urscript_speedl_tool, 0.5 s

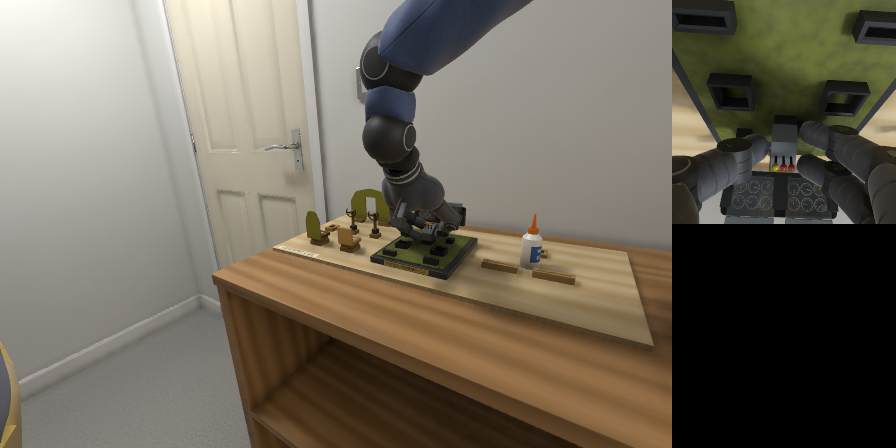R 178 220 609, 39 76 52, -79 -2 61, 24, tips 0 -24 177, 15 22 179, -15 22 178. Base. Camera 277, -2 30 95, 100 7 0

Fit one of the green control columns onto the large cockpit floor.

speedl(in_tool([-0.017, 0.000, -0.018, 0.00, 0.00, 0.00]), a=5)
rq_move(208)
set_thumb([0.000, 0.000, 0.000])
set_index([0.000, 0.000, 0.000])
set_middle([0.000, 0.000, 0.000])
set_base([0.000, 0.000, 0.000])
